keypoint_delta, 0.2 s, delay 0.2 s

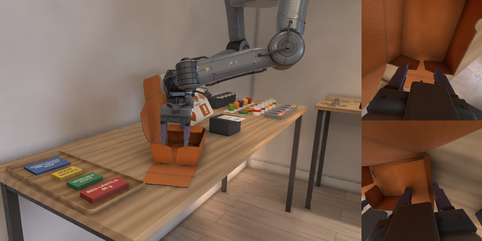R 24 315 1172, -4 98 -21, 18 21 96, 55. L -15 314 957, -2 100 -1, 98 2 -18, 66. Base. Camera 402, 0 24 97, 100 -2 0

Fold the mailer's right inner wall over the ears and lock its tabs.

R502501501502502506500499497 L506490501520498499488501505 B500500500
